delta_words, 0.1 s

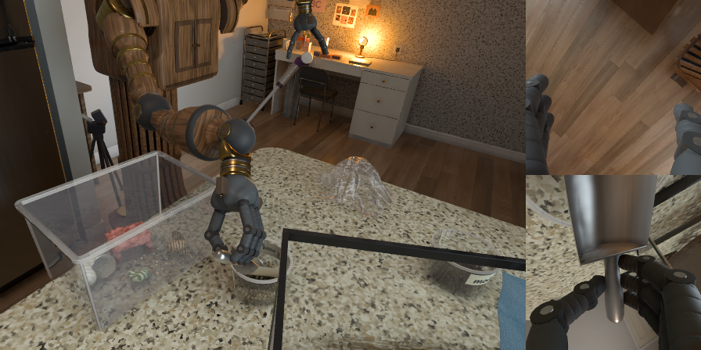R -17 444 473, 5 64 -76, 88 -39 -27, 11, tips 0 -15 144, 23 13 146, 0 14 146, -23 15 146. L 203 275 1490, 19 97 -17, -98 18 -7, 126, tips 0 76 145, 23 -74 147, 0 -74 147, -23 -74 147. Camera 585, 4 50 86, 100 -8 0

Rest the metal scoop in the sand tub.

R down 2 away 2 tipaway 0 close 11t500527484i500486494m500485494r500482493 L left 1 away 1 tipaway 0
